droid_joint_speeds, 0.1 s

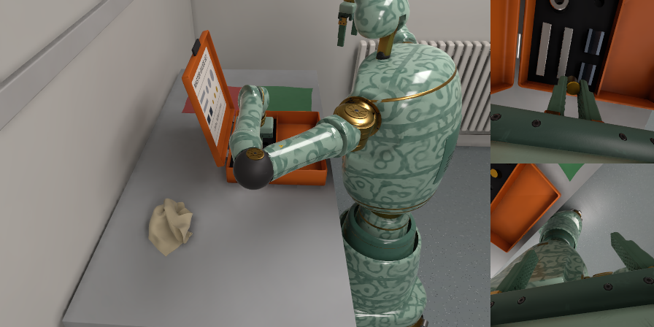R joints 140 47 -69 123 -96 143 -145, 294 -187 367, 0 0 -100, 0 -100 0, 110. L joints 112 74 -93 137 -112 92 -26, 395 246 127, 12 -22 -97, -88 -48 0, 17. Torso joints 225. Base. Camera -151 1086 861, 45 -64 -62, -83 -56 -2

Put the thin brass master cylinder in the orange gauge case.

[0.00, 0.00, 0.00, 0.00, 0.00, 0.00, 0.00, 0.00, -0.11, -0.73, 0.07, -0.17, -0.16, -0.08, 0.47, 1.00, -0.001, 0.000, 0.000, 0.00]
